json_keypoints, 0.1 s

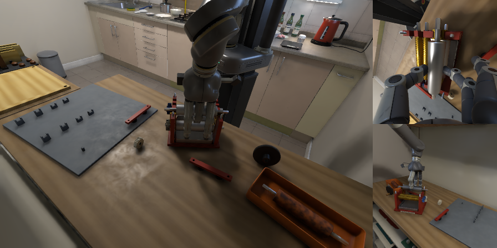R 438 313 145, -21 -30 -93, 51 78 -37, 31, tips 0 -27 175, 30 94 176, 0 27 178, -30 94 176. Base. Camera 745 682 480, -45 -62 -65, -84 54 7
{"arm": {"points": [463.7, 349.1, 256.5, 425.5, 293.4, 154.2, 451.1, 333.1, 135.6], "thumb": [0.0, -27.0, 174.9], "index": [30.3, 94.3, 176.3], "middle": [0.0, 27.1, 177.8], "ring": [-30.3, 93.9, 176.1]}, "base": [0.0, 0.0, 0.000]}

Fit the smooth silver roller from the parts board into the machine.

{"arm": {"points": [463.6, 349.4, 250.1, 429.2, 299.5, 145.0, 447.5, 327.9, 131.8], "thumb": [0.0, -0.9, 163.9], "index": [30.3, 94.9, 175.6], "middle": [0.0, -16.8, 154.8], "ring": [-30.3, 94.0, 176.0]}}
